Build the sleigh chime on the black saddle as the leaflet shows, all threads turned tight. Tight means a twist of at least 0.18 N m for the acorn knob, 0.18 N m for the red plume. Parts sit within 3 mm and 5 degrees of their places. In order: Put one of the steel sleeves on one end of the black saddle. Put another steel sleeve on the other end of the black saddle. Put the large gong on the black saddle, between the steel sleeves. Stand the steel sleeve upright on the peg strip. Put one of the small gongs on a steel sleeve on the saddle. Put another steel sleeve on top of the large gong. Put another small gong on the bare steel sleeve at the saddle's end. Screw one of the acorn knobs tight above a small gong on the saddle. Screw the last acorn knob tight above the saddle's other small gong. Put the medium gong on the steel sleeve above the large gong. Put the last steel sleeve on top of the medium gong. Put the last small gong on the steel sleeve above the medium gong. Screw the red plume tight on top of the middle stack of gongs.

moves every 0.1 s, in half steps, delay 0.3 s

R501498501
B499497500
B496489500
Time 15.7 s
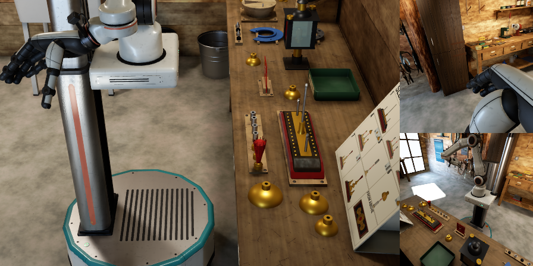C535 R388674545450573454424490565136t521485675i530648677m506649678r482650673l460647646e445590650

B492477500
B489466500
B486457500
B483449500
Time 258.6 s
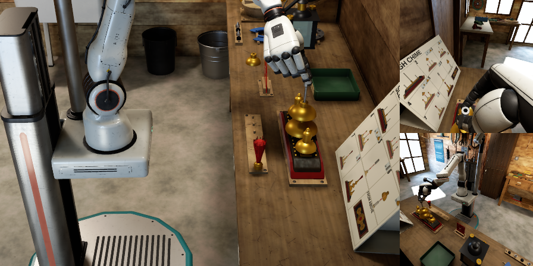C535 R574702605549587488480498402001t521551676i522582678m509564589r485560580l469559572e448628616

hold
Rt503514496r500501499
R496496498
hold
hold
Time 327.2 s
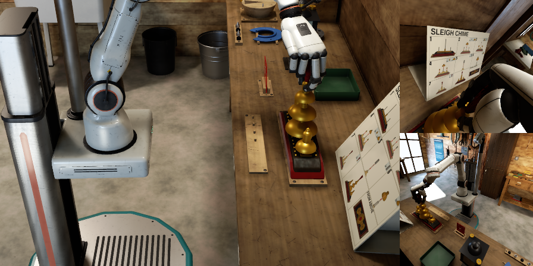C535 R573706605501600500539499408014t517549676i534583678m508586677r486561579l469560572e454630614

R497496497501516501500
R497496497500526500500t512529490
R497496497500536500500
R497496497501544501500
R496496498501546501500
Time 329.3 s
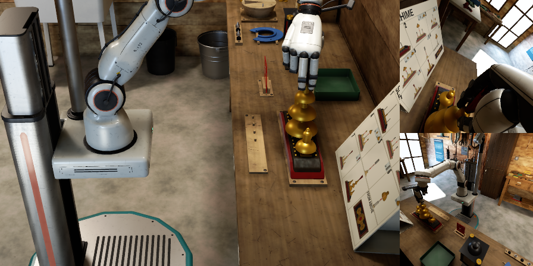C535 R574706605500600500472500404014t517549676i534582677m509587678r486561579l469560572e476643619

R494492497500474500500t499499500i500501500m500502500
R496488498500472500500t499499499i500502499m500502499
R496484498500474500500t500499499i499502499m500503499
R494482500500484500500t501496499i499506500m500506500r500499502l500499502
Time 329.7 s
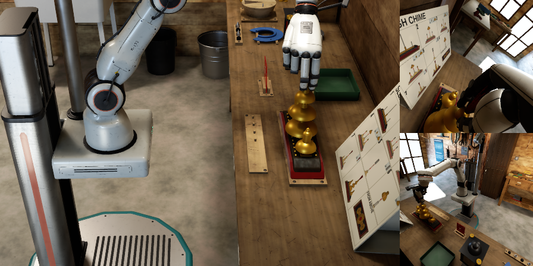C535 R574705605500600500487500401018t518547677i535584678m509588678r486561579l469560572e472640618

R489484500t503489500i500513500m500511501l500500504
R475490499t503487501i500514501m500512501r500497508l500498505
R460490499m500506500r500498505l501497508
R455490495501502499500t501496500r500496506
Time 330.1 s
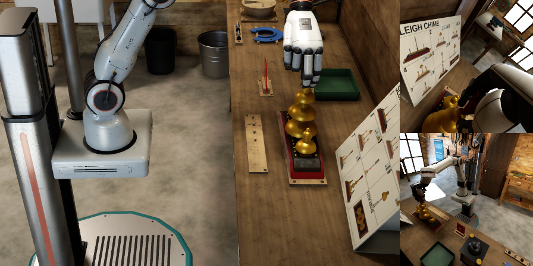C535 R573702605500600500501500400027t518543676i534589678m508593677r486560581l469559573e466636617

R455494490502506496500t501499500r500498505l501500502
R460496469502514487500l501500502
R462496450504522480500r500500503
R463496434502526476500r500501502
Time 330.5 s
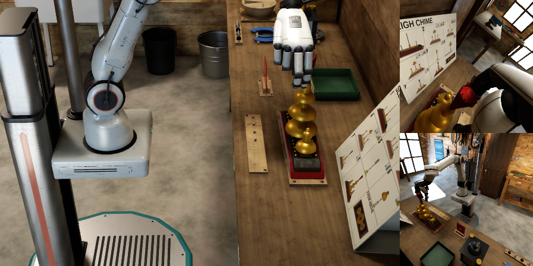C535 R566701605501600500501500400048t521532677i534601678m509602678r486557587l469556581e459632616

R462498421499526476500r500501502l500499502
R461498411497526476500
R461498405494528476500
R461498405492528477500
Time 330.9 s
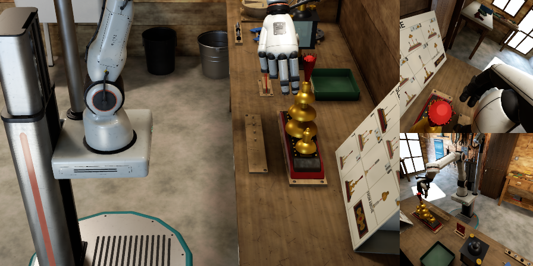C535 R558700593517599501485503401049t521531677i534601678m509601678r486556592l470556583e447628612

R461500405490528477500l501500500
R462500407487528480500
R465500415485528481500
R467500424484528482500
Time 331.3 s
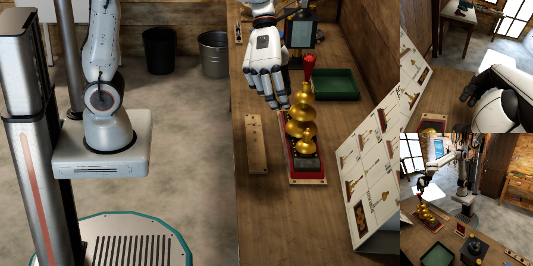C535 R551700573534594492466505406049t521531677i534601678m509601678r486557593l469555585e435625609

R469502428482526484500
R474500442486518488500
R480500461492510494500
R489498480494506500500
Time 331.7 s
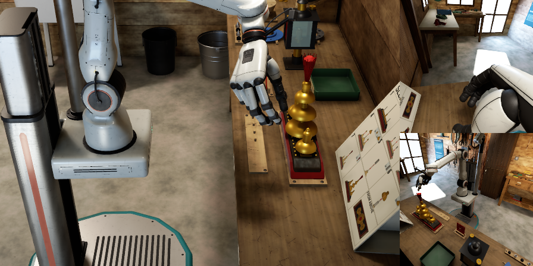C535 R545700554545586476448502414049t521531677i534601678m509601678r486557593l470555585e429624608

hold
hold
hold
hold
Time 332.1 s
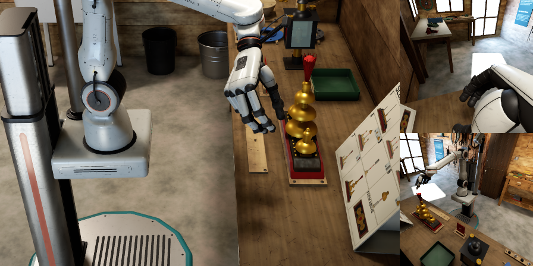C535 R541700546546583468443500418049t521531677i534601678m509601678r486557593l470555585e428624608

hold
hold
R500500500
hold
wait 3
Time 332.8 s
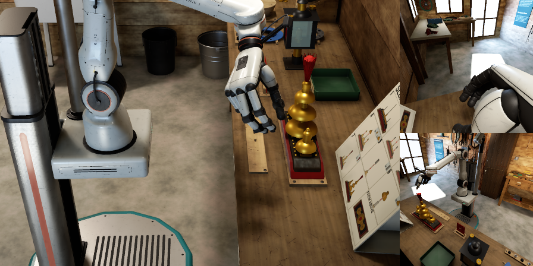C535 R542700546546583468443500418049t521531677i534601678m509601678r486557593l470555585e429624608

hold
hold
hold
hold
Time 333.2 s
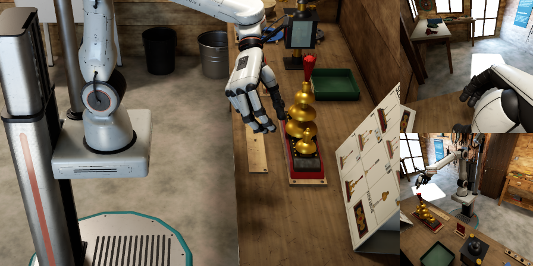C535 R542700546546583468443500418049t521531677i534601678m509601678r486557593l470555585e429624608

hold
hold
hold
hold
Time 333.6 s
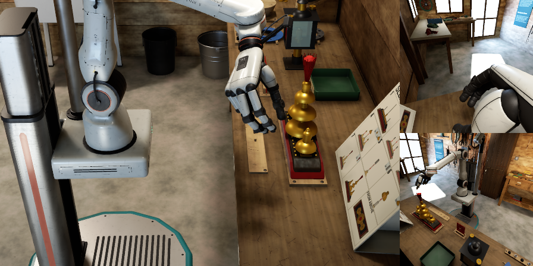C535 R542700546546583468443500418049t521531677i534601678m509601678r486557593l470555585e429624608

done
